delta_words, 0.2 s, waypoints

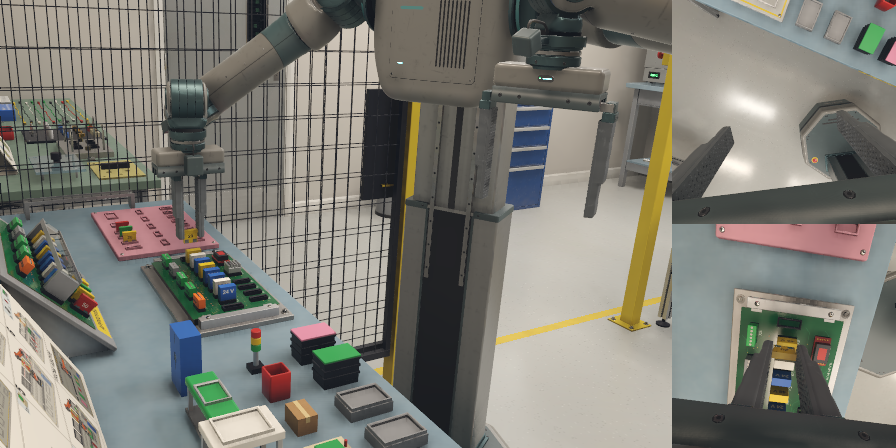R -270 420 1230, 0 100 1, 88 0 48, 28. L 265 216 820, 0 100 0, -86 0 52, 128. Base. Camera 514, 1 30 95, 100 -4 0

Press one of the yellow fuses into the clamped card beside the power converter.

R right 55 near 41 tipaway 0 close 28 L right 0 tipaway 0 B500500500
